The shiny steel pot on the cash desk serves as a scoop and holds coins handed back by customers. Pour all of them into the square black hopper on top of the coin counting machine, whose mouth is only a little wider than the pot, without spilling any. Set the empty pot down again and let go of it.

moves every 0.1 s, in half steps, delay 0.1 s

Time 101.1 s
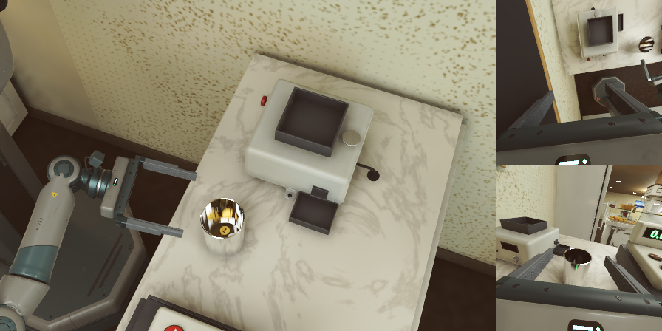C560 R471782386597521484484500401128e381772316 L507695498500600500463500407128e433625454

hold
R514516498
R530536496
R550560492
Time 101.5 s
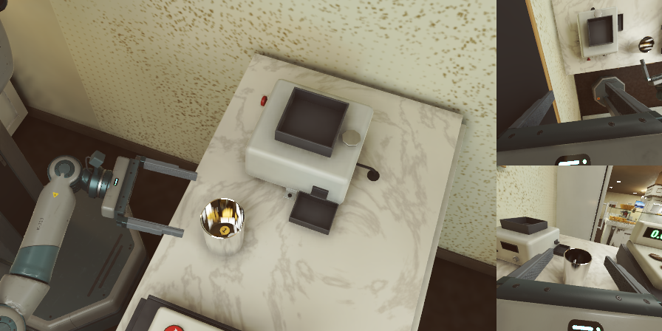C560 R472783386597521484484500401128e382772316 L507695498500600500463500407128e433625454

R562576491501500502500
R568586489
R569590488
R571582488
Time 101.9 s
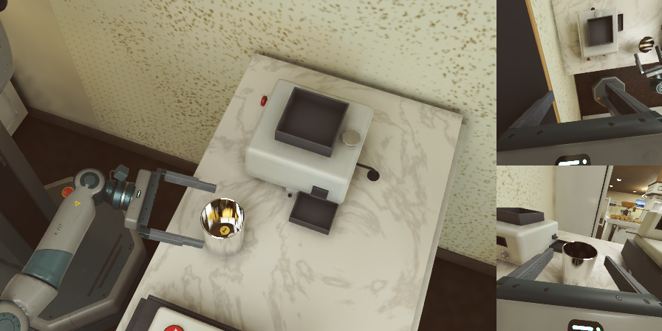C560 R483796384596521484483500401128e382774318 L507695498500600500463500407128e433625454

R569572488e522504525
R561552489e524498520
R547536491
R527518494
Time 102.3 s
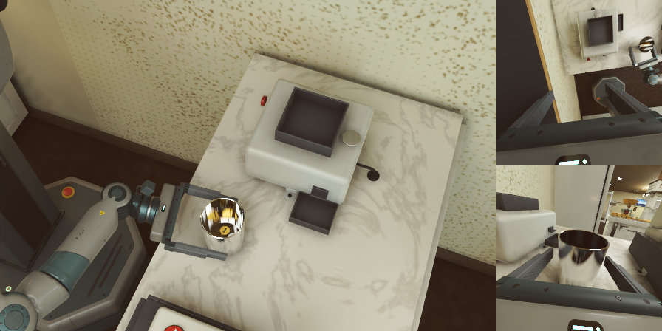C560 R494808382596521484483500401128e385776323 L507695498500600500463500407128e433625454

hold
hold
R498498501
hold
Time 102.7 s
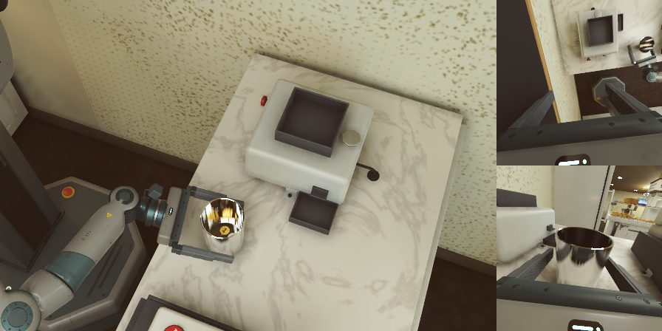C560 R497810382596521484484500401128e386775324 L507695498500600500463500407128e433625454

hold
R498498501500500500460
R498498501500500500460
R498498501500500500460
R498498501500500500460
